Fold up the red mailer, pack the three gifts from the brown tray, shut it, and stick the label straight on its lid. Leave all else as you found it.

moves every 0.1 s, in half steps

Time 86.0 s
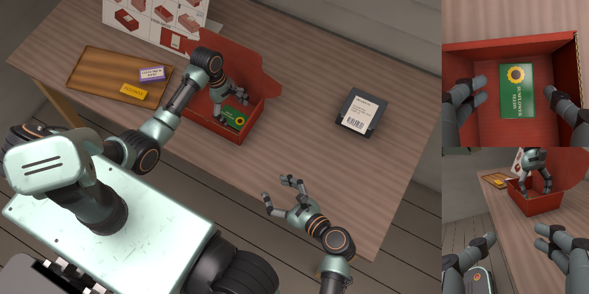C565 R521776344443537573579500562049t500466645i512533647m488533647e527743227 L492794416530594483437506423076t500547646i512454647m488454647e429748361

L480426487489500482500
L458424496490492484500
L435436513491482491500
L414460536496474499500
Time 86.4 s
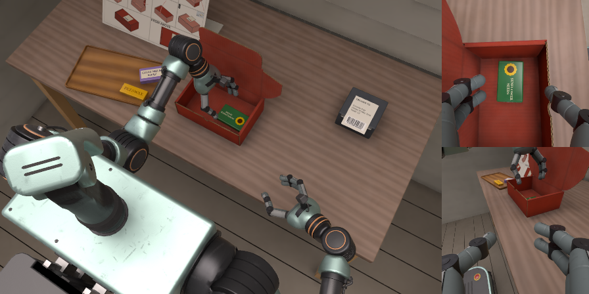C565 R521776344443537573579500562049t500466645i512533647m488533647e527743227 L485782416539590480442507419078t500548646i512453647m488453647e421751363

L403482554499468506500
L399494564499466510500
L399502566499466510500
L401506566501468508500
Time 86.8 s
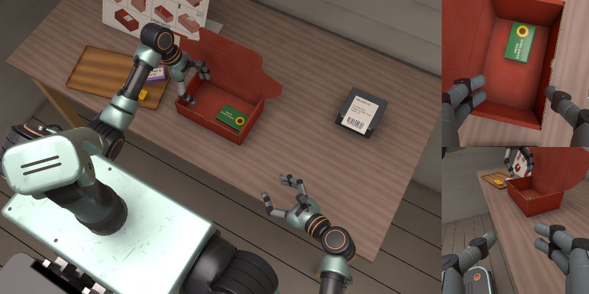C565 R521776344443538573579500562049t500466645i512533647m488533647e527743227 L463780430537592489465504406078t500548646i512453647m488453647e404751370

L401514566501470506500
L403516568501474506500
L405518569503474507500
L407518569503474507500
